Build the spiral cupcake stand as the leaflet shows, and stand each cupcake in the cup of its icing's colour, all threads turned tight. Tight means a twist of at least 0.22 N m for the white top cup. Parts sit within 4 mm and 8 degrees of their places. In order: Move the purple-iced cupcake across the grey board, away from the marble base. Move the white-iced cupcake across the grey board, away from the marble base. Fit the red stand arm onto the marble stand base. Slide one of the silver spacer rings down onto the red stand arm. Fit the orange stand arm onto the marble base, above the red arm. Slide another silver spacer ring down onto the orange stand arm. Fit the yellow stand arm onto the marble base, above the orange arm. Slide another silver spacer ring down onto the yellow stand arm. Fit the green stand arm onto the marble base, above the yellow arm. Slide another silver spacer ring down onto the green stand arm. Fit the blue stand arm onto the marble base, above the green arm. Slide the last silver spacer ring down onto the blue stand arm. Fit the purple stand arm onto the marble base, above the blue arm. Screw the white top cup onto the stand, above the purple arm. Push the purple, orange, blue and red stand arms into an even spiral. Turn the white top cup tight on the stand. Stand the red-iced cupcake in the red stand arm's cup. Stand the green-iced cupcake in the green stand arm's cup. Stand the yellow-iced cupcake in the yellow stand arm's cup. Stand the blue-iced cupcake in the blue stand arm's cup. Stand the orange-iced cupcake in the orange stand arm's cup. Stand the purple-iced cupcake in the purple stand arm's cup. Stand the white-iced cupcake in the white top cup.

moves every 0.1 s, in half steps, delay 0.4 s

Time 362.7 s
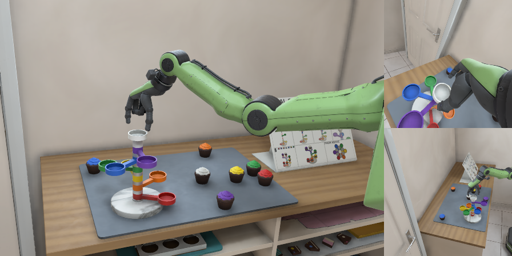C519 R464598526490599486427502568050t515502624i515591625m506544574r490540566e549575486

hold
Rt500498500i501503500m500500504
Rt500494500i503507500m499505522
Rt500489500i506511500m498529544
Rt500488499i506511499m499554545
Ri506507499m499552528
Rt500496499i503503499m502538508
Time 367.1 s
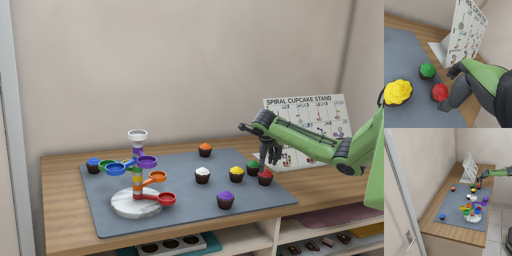C519 R576650572500600500558500581075t515502624i523592625m506592625r490540566e620610506

hold
R497516500500494500500t500506500i500493500m500495500
R497532500500488500500
R499540499500486500500t500506500i500493500m500495500
R500538500500486500500t500505500i500494500m500495500
R501532499500488500500t500505500i500494500m500495500
R500522500500492500500t500505500i500494500m500495500
R499512499t500504500i500495500m500495500
R499506499500498500500t500499500i500496500m500495500
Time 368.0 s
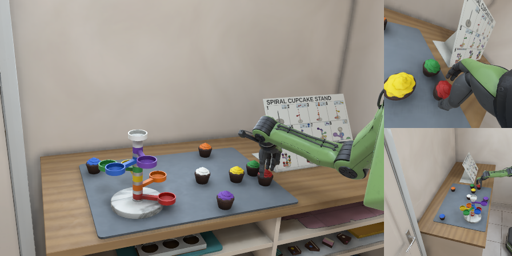C519 R576659572500600500549500587059t515510624i523582625m506585625r490540566e622613504

Rt500499500i500501500m500495500
Rm500495500
Rm500495500
Rt500502500i500499500m500499500
Rt500508500i500496500m500499499r500500498
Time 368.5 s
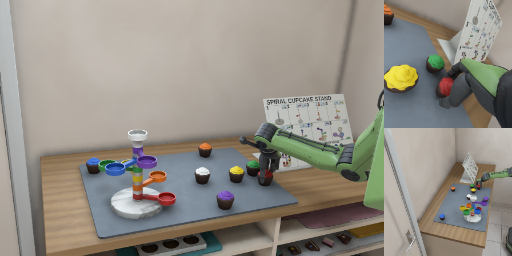C519 R575661572500600500546500589052t515511624i523578625m506578625r490540566e623613503

Rr500500497
R497496497500498500500m500497499
R483482488500490500500i500497500m500495499r500500497
R468464476500482500500r500500497
R454452464500472500500
R441450457499464499500r500501498
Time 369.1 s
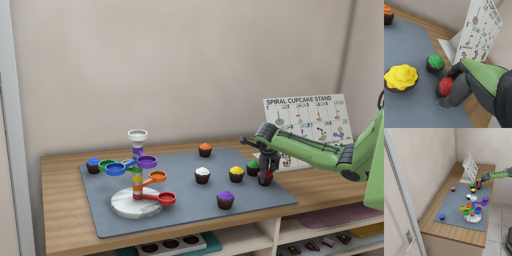C519 R575661571500600500546500589049t515513624i523578625m506577625r490540564e623613503

R435454454499462499500
R434462455497462500500
R431470458499462501500t500506500i500497500r500501499
R428476461499460501500
R427482462499460501500
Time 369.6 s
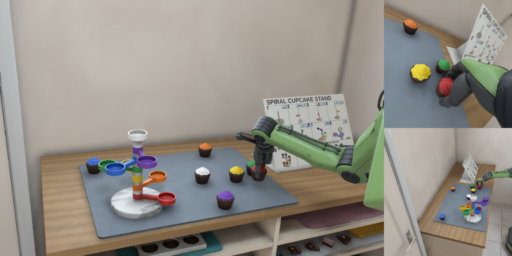C519 R564650563501600500524500597048t515513625i524576625m506576625r490541560e621615501

R423486464499462501500
R417490464499462501500
R414494464500462503500
R411496464500462503500
R410500462500462503500
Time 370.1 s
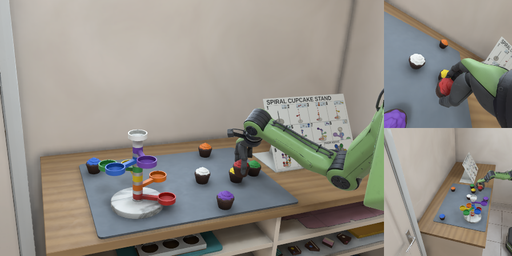C519 R546643553501600499488501599046t515514625i524575625m506575625r490542559e610618496

R406502461501462504500
R403502458501462504500
R400504452501462501500t500506499i500497500m500496500
R402506448501462501500
R406510444501464501500
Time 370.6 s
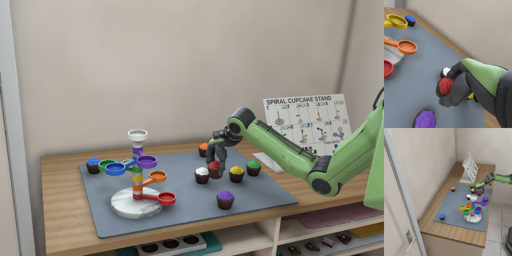C519 R522642543499600498453501588046t515515625i524575625m506575625r490542559e594619489

R414510441503464500500
R431510447501470499500
R451510458501480499500
R473506476500490500500
hold
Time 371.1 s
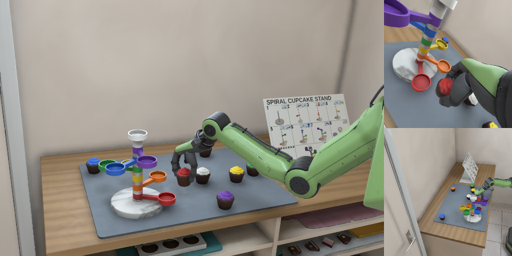C519 R496645530499600499425500566045t515515624i524575626m506574626r490542559e576615480

hold
R501498499500500500500
hold
hold
hold
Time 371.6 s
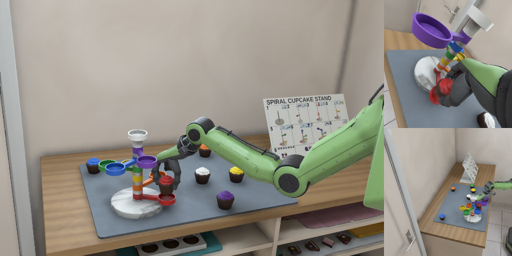C519 R487646522500600500417500556044t515515624i524574626m506574626r490542559e571613477

R500514500
R499526501
R500528500
R500524500
R500518500
R500510500
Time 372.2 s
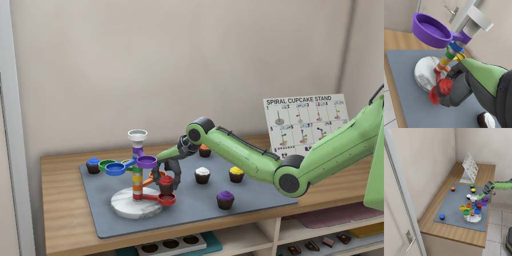C519 R487648522500600500417500556044t515515624i524574626m506574626r490542559e572614477

R500506500
hold
hold
hold
R500500500t500503500i500499500m500498500
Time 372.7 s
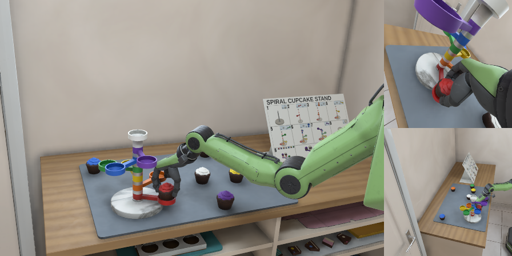C519 R487653523500600500417500556044t515516624i524574626m506574626r490542559e572614476

Rt500499500i500499500m500499500
Rt500498500i500502500m500502500
Rt500497500i500503500m500503500
Rt500497500i500505500m500505500
Rt500493500i500510500m500510500r500499502
